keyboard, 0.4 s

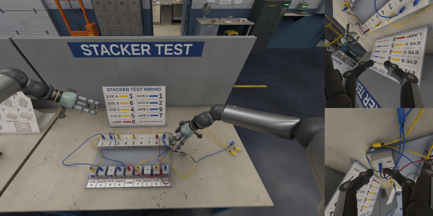R 86 666 432, -52 84 18, -29 3 -96, 24, tips 0 -21 145, 23 101 131, 0 20 147, -23 103 129. L -363 475 478, 72 65 22, -62 49 61, 23, tips 0 21 145, 23 -102 129, 0 -19 147, -23 -99 133. Base. Head 0 45. Camera 789, 0 71 70, 100 0 0

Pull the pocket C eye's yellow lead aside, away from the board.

R> d54 r13 s2 k4 q6 l14 L> a1
